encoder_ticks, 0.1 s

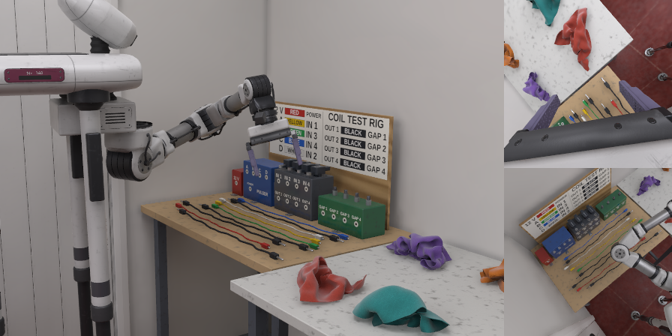R joints -37 100 61 121 74 90 20, 599 -217 276, 15 -31 -94, -92 30 -24, 110. Torso joints 620. Base. Camera -157 -1826 617, 38 90 -19, 92 -39 0
1622,3189,2746,3429,2888,3073,2279,110,620,0,0,2048

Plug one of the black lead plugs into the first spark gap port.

1544,3133,2780,3434,3003,3006,2074,110,620,0,0,2048
